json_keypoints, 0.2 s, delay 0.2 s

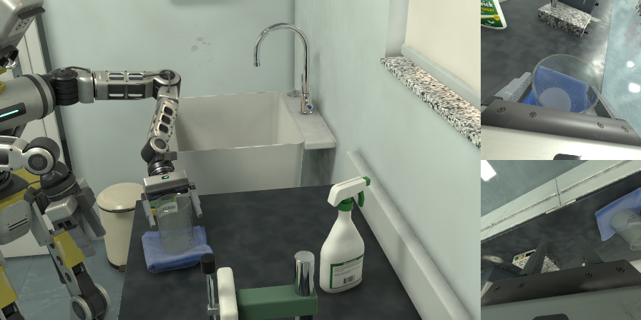R 578 -95 196, 28 20 -94, -58 82 0, 60. L 541 166 103, 74 -41 -53, -49 -87 0, 110. Camera 1418 -598 829, -58 68 -45, 77 64 -4
{"right": {"points": [545.0, -119.1, 308.8, 601.6, -127.9, 195.9, 555.0, -62.3, 196.1]}, "left": {"points": [452.6, 215.3, 166.7, 509.8, 109.3, 102.7, 573.0, 222.6, 103.1]}}

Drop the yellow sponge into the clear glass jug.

{"right": {"points": [545.0, -119.0, 308.7, 601.6, -127.8, 195.8, 555.0, -62.2, 196.1]}, "left": {"points": [431.8, 226.4, 186.2, 488.9, 120.3, 122.1, 552.2, 233.9, 122.4]}}
